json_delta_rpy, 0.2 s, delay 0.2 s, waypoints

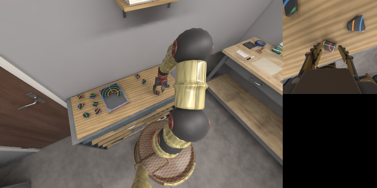R 434 -214 55, 0 0 -100, -36 -93 0, 64. Base. Camera 36 159 870, 46 -23 -86, -44 -90 0

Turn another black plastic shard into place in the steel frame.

{"arm": {"position": {"x": 1.3, "y": 0.0, "z": -12.0}, "rotation": {"roll": 0.2, "pitch": 0.0, "yaw": -0.1}, "grip": 0.36}}
